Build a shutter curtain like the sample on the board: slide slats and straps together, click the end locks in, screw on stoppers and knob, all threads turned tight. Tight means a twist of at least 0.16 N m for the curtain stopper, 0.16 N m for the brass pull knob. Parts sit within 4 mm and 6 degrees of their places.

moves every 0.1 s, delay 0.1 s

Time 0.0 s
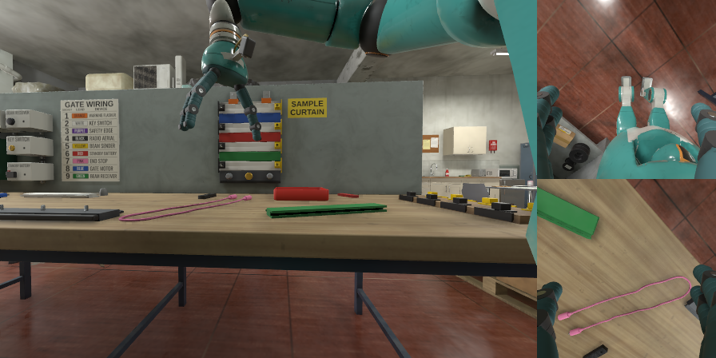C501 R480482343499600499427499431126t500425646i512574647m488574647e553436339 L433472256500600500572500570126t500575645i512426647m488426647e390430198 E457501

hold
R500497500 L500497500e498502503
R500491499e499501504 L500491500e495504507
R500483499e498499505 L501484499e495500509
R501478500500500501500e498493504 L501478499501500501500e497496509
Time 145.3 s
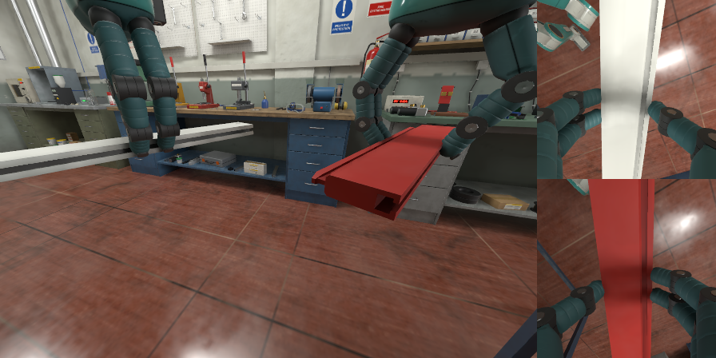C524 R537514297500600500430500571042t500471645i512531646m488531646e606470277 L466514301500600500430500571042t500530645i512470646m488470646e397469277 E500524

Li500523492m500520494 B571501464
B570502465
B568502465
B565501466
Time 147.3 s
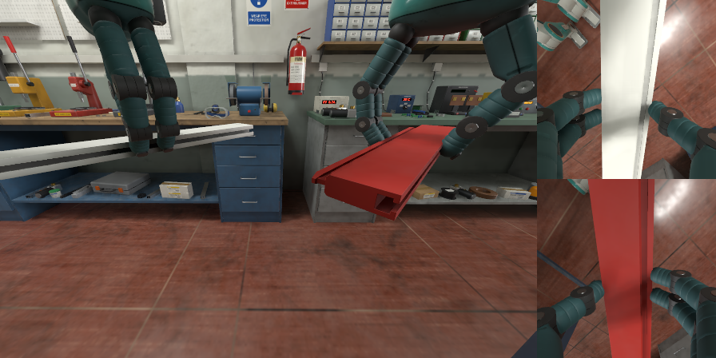C524 R537514297500600500430500571042t500471645i512531646m488531646e606470277 L466514301500600500430500571042t500530645i512471646m488470646e397469278 E500524

B519501489
B523502487
B526502485
B530502483
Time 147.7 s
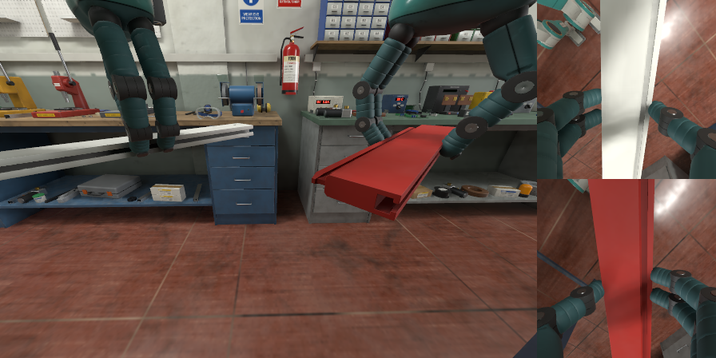C524 R537514297500600500430500571042t500471645i512531646m488531646e606470278 L466514301500600500430500571042t500530645i512471646m488470646e397469279 E500524

B533502481
B536502479
B539503477
B542503475
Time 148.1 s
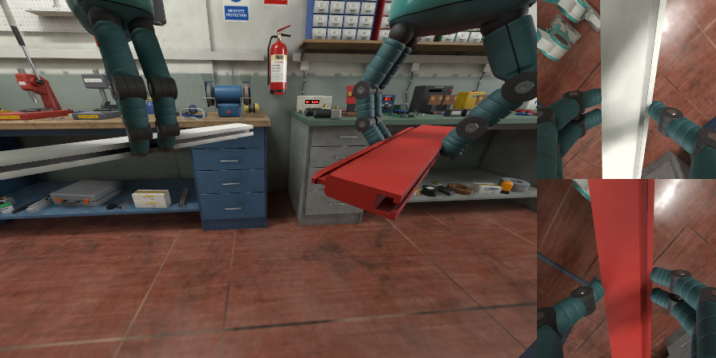C524 R537514297500600500430500571042t500471645i512531646m488531646e606470277 L466514301500600500430500571042t500530645i512471646m488470646e397469277 E500524

B546503474
B549503472
B552503470
B554502468
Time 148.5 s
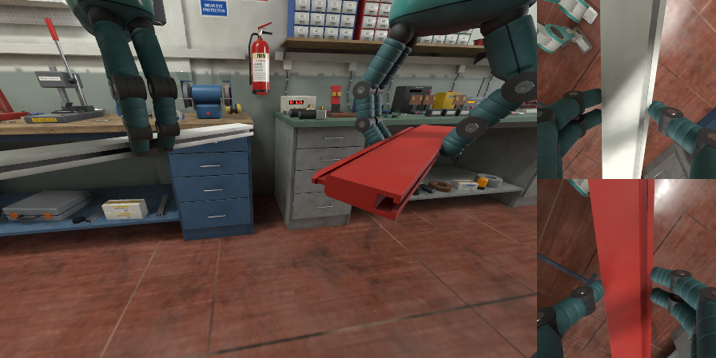C524 R537514297500600500430500571042t500471645i512531646m488531646e607470278 L466514301500600500430500571042t500530645i512471646m488470646e398469281 E500524

B556502467
B559503466
B561504464
B563503463
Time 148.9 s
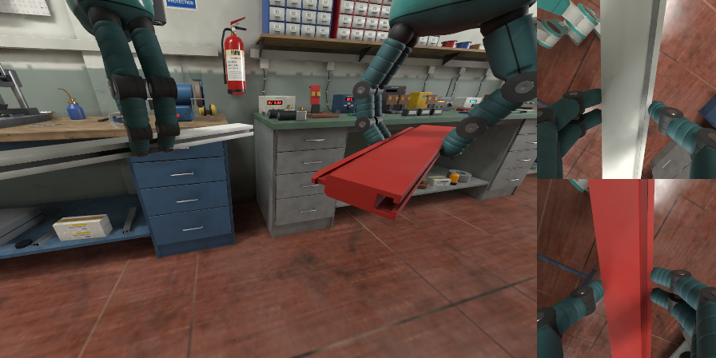C524 R537514297500600500430500571042t500471645i512531646m488531646e607470279 L466514301500600500430500571042t500530645i512471646m488470646e398469282 E500524

B565503462
B568503461
B569503460
B570503459
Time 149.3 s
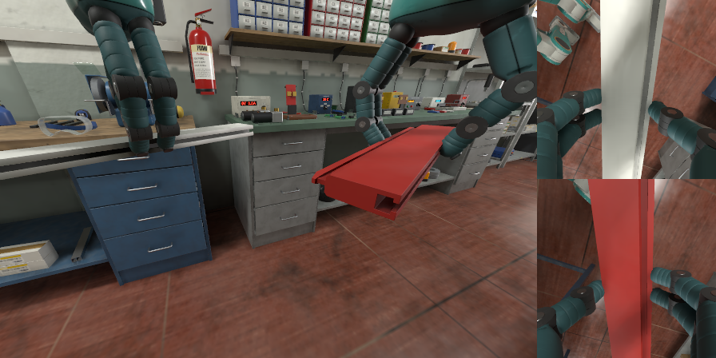C524 R537514297500600500430500571042t500471645i512531646m488531646e607470279 L466514301500600500430500571042t500530645i512471646m488470646e398469282 E500524

B571503458
B572503458
B573504458
B575504457
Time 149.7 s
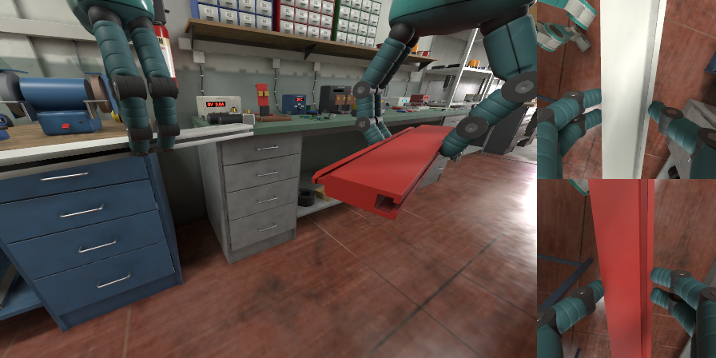C524 R537514297500600500430500571042t500471645i512531646m488531646e606470277 L466514301500600500430500571042t500530645i512471646m488470646e397469277 E500524

Rt500525492 B575503456
B575503456
B574503457
B574503457
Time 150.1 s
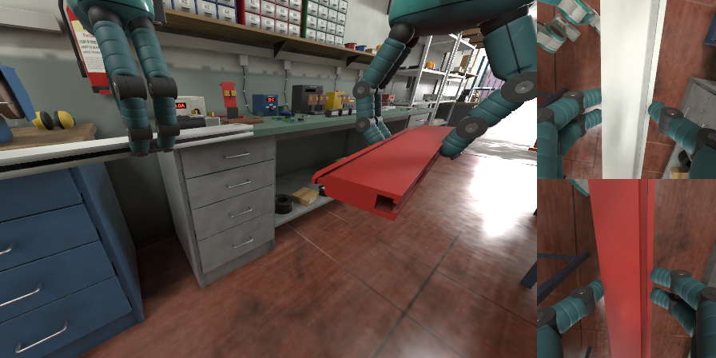C524 R537514297500600500430500571042t500471645i512531646m488530646e607470279 L466514301500600499430500571042t500530645i512471646m488470646e398469283 E500524

B574503457
B574503457
B574503457
B573503457
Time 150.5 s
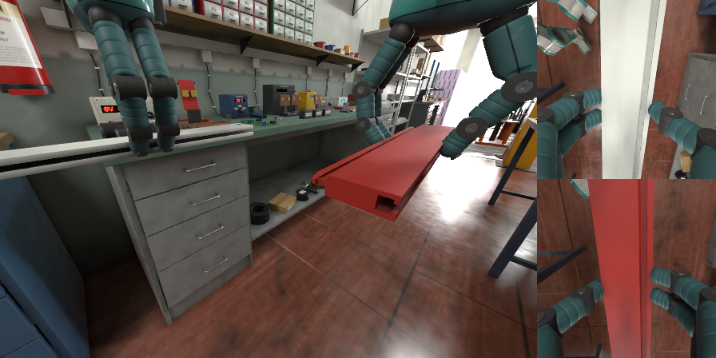C524 R537514297500600500430500571042t500471645i512530646m488530646e607470279 L466514301500600499430500571042t500530645i512471646m488470646e398469283 E500524

B571504458
B570504459
B569503460
B567503461
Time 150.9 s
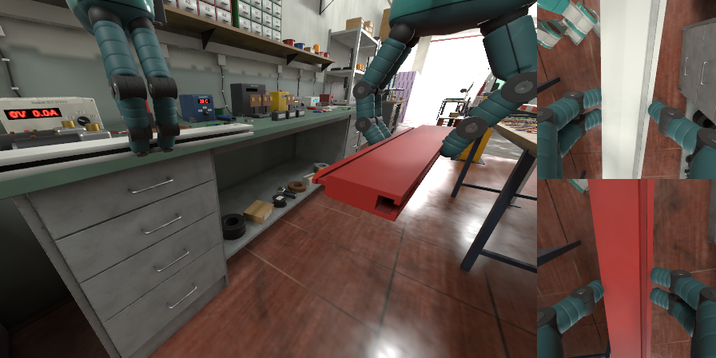C524 R537514297500600500430500571042t500471645i512530646m488530646e607470279 L466514301500600499430500571042t500530645i512471646m488470646e398469282 E500524

B566503462
B564503463
B562503464
B559503466
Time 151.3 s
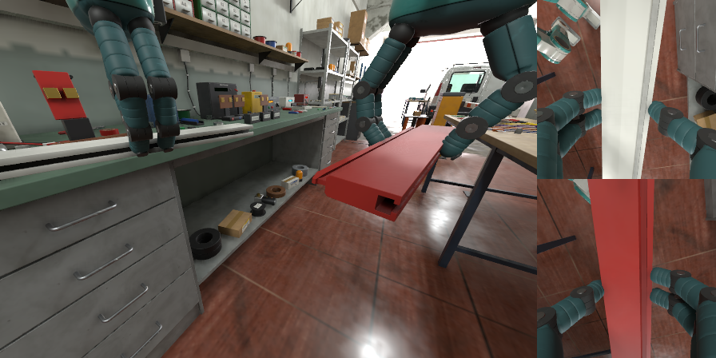C524 R537514297500600500430500571042t500471645i512530646m488530646e606470276 L466514301500600499430500571042t500530645i512471646m488470646e397469277 E500524

B557503467
B554503468
B551503470
B549503472
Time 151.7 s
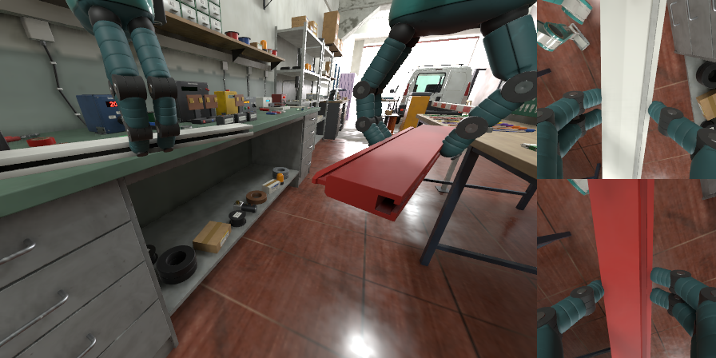C524 R537514297500600500430500571042t500471645i512530646m488530646e606470276 L466514301500600499430500571042t500530645i512471646m488470646e397469277 E500524

B546503473
B543503474
B540502477
B537502479
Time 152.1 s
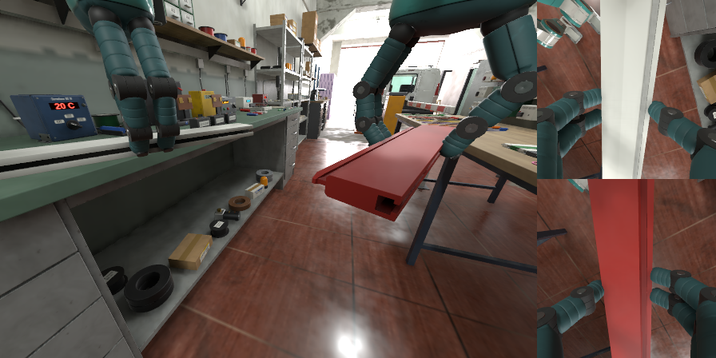C524 R537514297500600500430500571042t500471645i512530646m488530646e607470277 L466514301500600499430500571042t500530645i512471646m488471646e398469280 E500524

B533502481
B529502483
B526502485
B523502486
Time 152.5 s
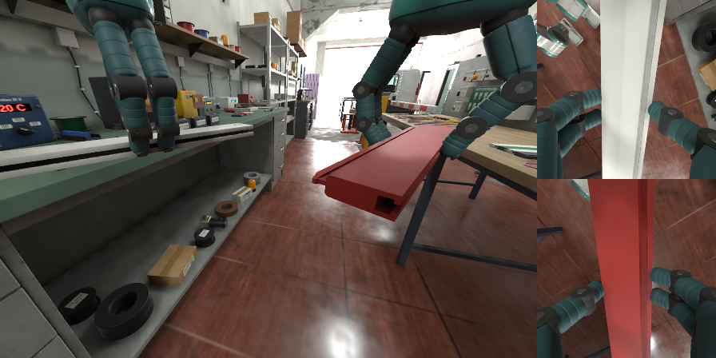C524 R537514297500600500430500571042t500471645i512530646m488530646e606470276 L466514301500600499430500571042t500530645i512471646m488471646e397469277 E500524

Lt500473491i500522493m500520495 B519501488
B515501491
B512501494
B508501496
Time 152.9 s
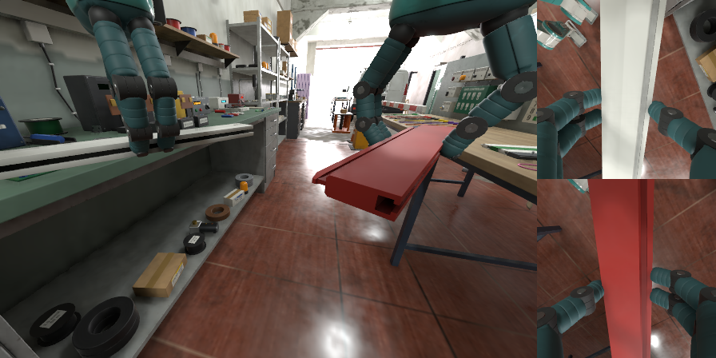C524 R537514297500600500430500571042t500471645i512530646m488530646e606470276 L466514301500600499430500571042t500530645i512471646m488470646e397469277 E500524

B504500498
B503500498
B506501494
B512503488
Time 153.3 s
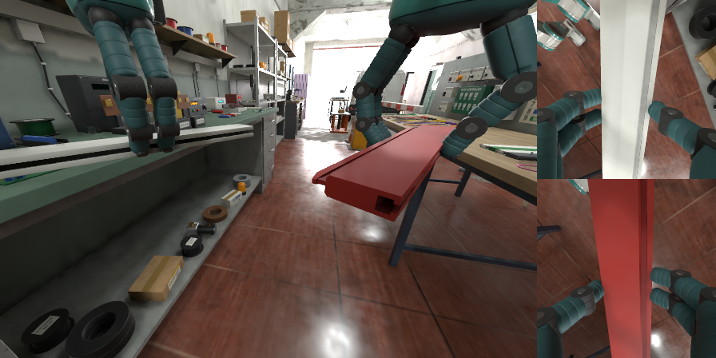C524 R537514297500600500430500571042t500471645i512530646m488530646e606470277 L466514301500600500430500571042t500530645i512471646m488470646e397469277 E500524

B519505483
B527506477
B533507471
B539508466
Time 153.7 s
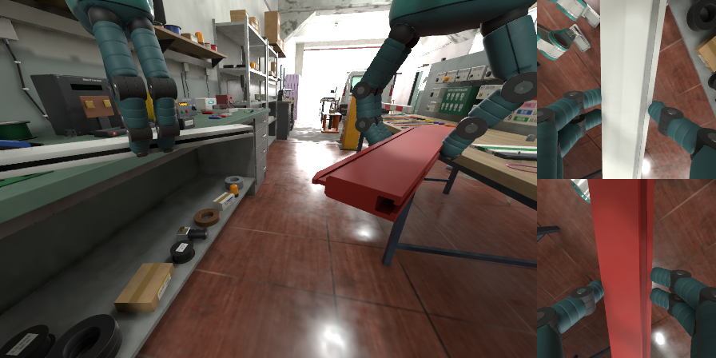C524 R537514297500600500430500571042t500471645i512530646m488530646e606470277 L466514301500600500430500571042t500530645i512471646m488470646e397469277 E500524

B544508461
B549509456
B554510452
B558511449
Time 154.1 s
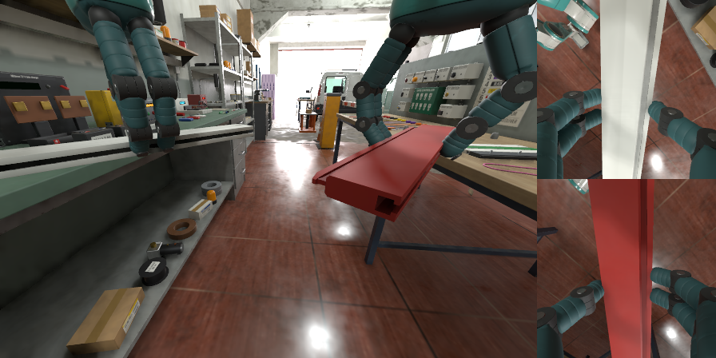C524 R537514297500600500430500571042t500471645i512530646m488530646e607470278 L466514301500600500430500571042t500530645i512471646m488470646e398469282 E500524

B561511446
B564511443
B567511441
B569512439
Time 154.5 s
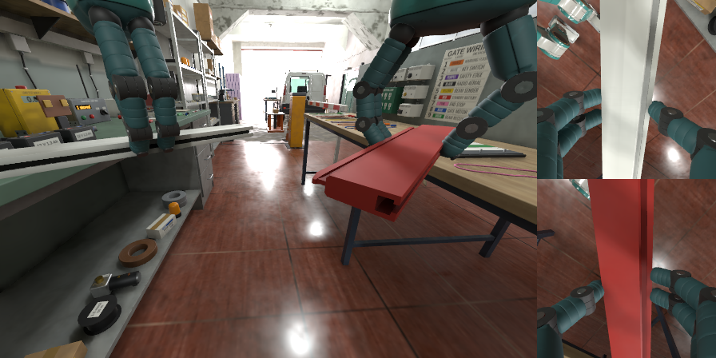C524 R537514297500600500430500571042t500471645i512530646m488530646e606470277 L466514301500600500430500571042t500530645i512471646m488470646e397469277 E500524

B569512438
B570512438
B570512438
B569512438
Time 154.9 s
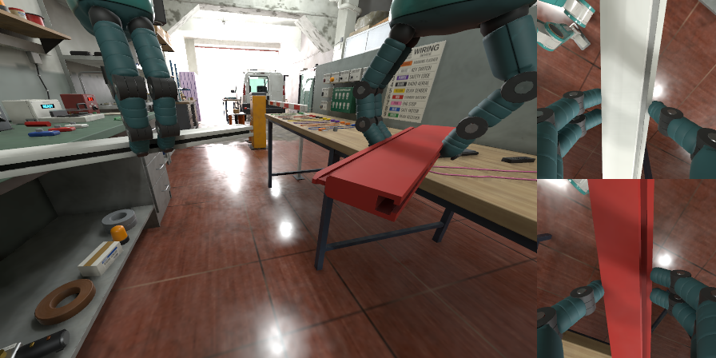C524 R537514297500600500430500571042t500471645i512530646m488530646e607470278 L466514301500600499430500571042t500530645i512471646m488470646e398469283 E500524

B568511440
B565511442
B563511444
B559511448
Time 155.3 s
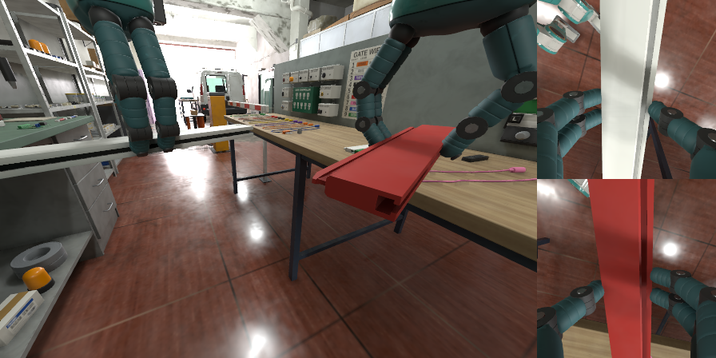C524 R537514297500600500430500571042t500471645i512530646m488530646e607470277 L466514301500600499430500571042t500530645i512471646m488470646e398469282 E500524

B555510451
B550509455
B546509459
B540508465
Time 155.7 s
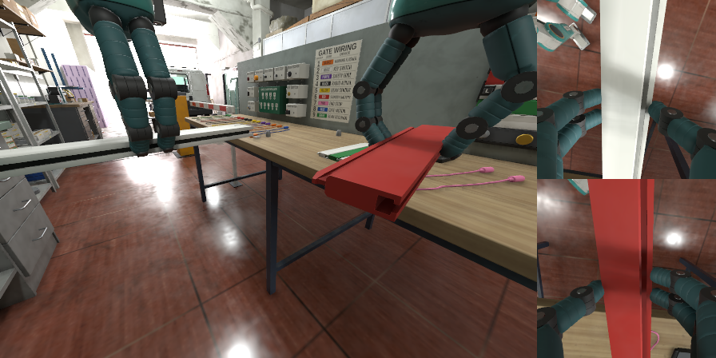C524 R537514297500600500430500571042t500471645i512530646m488530646e606470276 L466514301500600499430500571042t500530645i512471646m488470646e397469277 E500524

B534507470
B528506475
B522505480
B515503486
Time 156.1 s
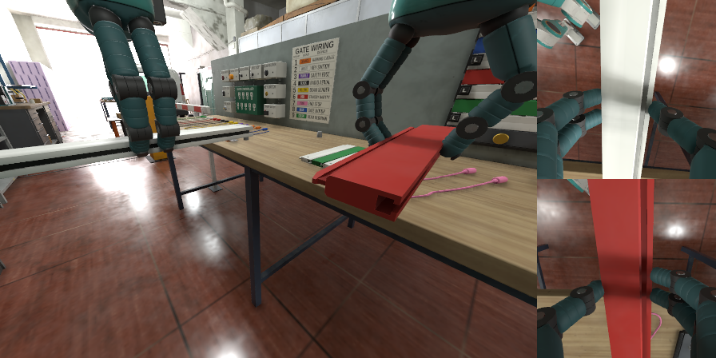C524 R537514297500600500430500571042t500471645i512530646m488530646e606470276 L466514301500600499430500571042t500530645i512471646m488470646e397469278 E500524

B508502492
hold
hold
hold
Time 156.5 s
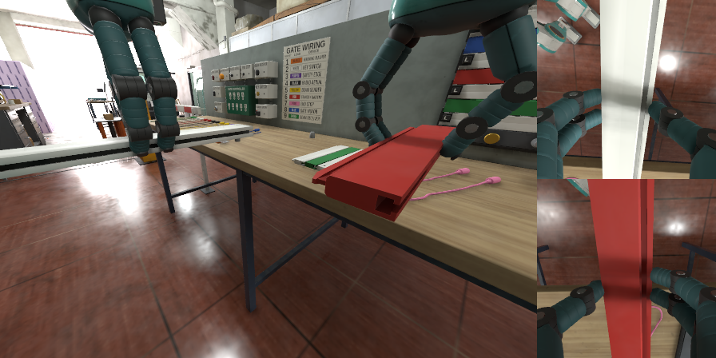C524 R537514297500600500430500571042t500471645i512530646m488530646e606470276 L466514301500600499430500571042t500530645i512471646m488470646e397469277 E500524

hold
hold
B502500500
B509501499
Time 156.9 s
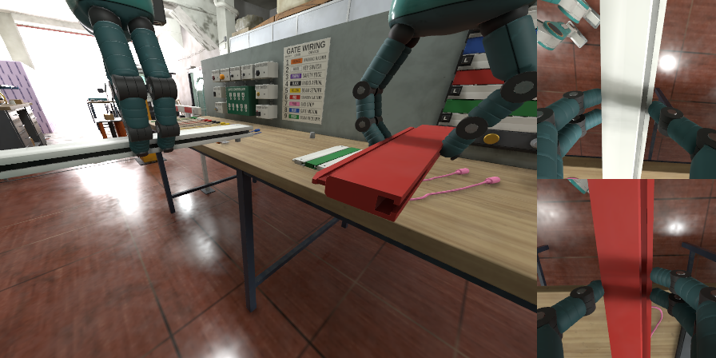C524 R537514297500600500430500571042t500471645i512530646m488530646e606470277 L466514301500600499430500571042t500530645i512471646m488470646e397469277 E500524

B520502498
B531503497
B542504497
B551505496
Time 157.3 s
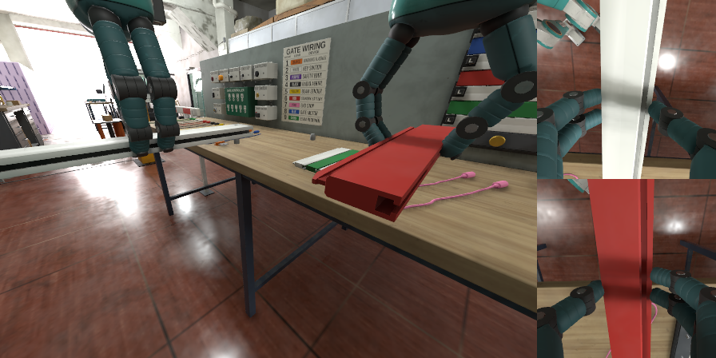C524 R537514297500600500430500571042t500471645i512530646m488530646e606470277 L466514301500600500430500571042t500530645i512471646m488470646e397469277 E500524

B557506495
B561506494
B563506494
B563506495
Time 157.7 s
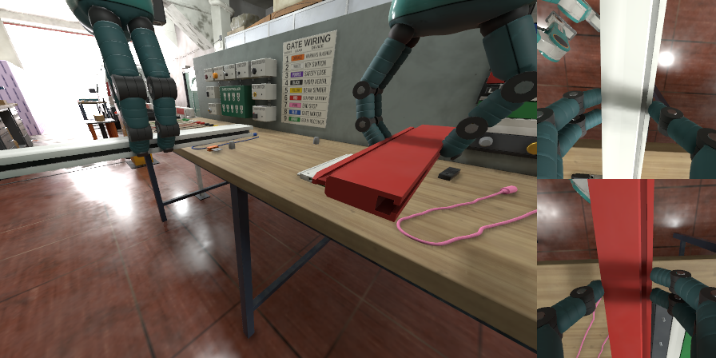C524 R537514297500600500430500571042t500471645i512530646m488530646e606470280 L466514301500600500430500571042t500530645i512471646m488470646e397469281 E500524

B562506495
B557505495
B550504495
B541504496
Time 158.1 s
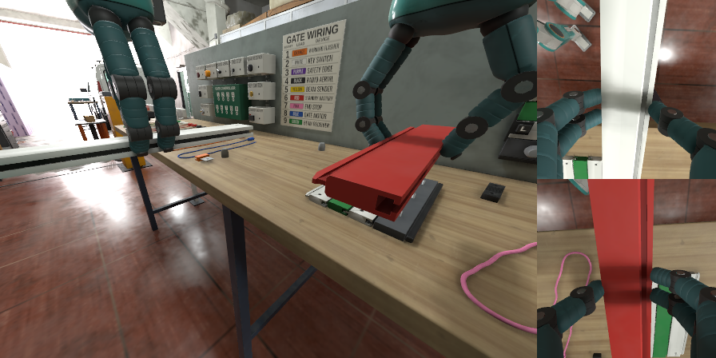C524 R537514297500600500430500571042t500471645i512530646m488530646e606470278 L466514301500600499430500571042t500530645i512471646m488470646e397469279 E500524

B532503497
B521502498
B509501499
hold
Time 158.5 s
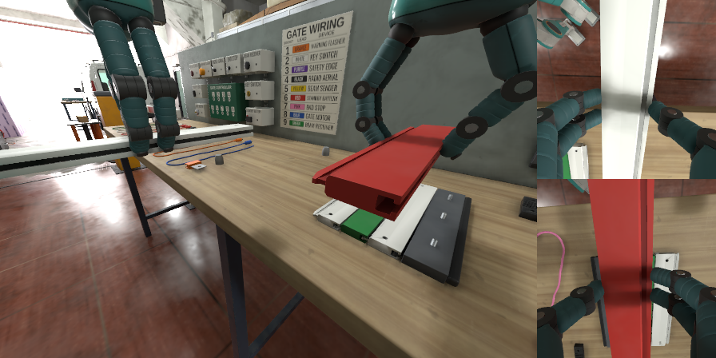C524 R537514297500600499430500571042t500471645i512530646m488530646e606470276 L466514301500600499430500571042t500530645i512471646m488470646e397469276 E500524

hold
hold
hold
hold
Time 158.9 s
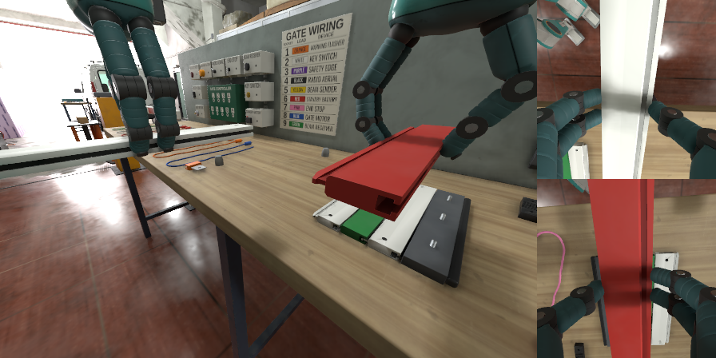C524 R537514297500600500430500571042t500471645i512530646m488530646e606470277 L466514301500600500430500571042t500530645i512471646m488470646e397469277 E500524

hold
hold
R490506499 L490502500
R479513500 L478506500
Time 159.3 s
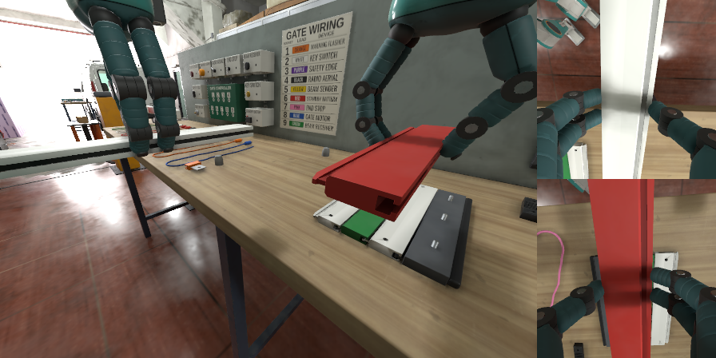C524 R535515297500600500430500571042t500471645i512530646m488530646e604471277 L464514301500600500430500571042t500530645i512471646m488470646e395469276 E500524

R466520500 L465509500
R458524499 L456510500
R453527498 L451511500
R452528498 L450511500
